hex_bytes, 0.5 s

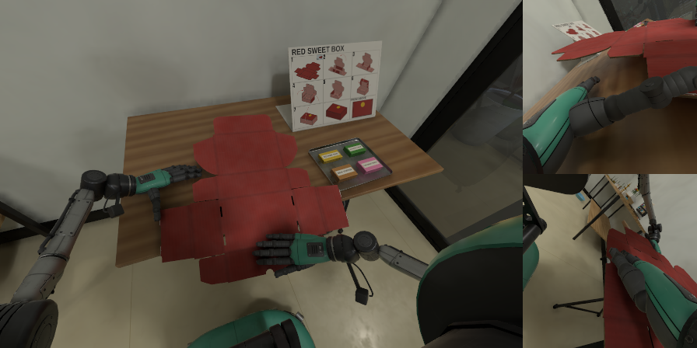R 113 615 187, -31 93 19, -95 -30 -8, 31, tips 55 104 74, 27 145 95, 5 154 101, -18 147 95, -39 122 87. L -234 581 368, 37 92 9, -72 35 -60, 96, tips 122 -1 31, 27 -144 97, 4 -153 102, -18 -145 98, -39 -123 85. Base. Head -20 41. Camera 1245, 5 77 63, 100 -6 0

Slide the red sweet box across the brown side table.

71C91E60B83283E8A2AFB8008008008008008008008008008037E88388077D98208097C18187FD81080600080080E7FC800800800800800800800800800800800800800800800800800
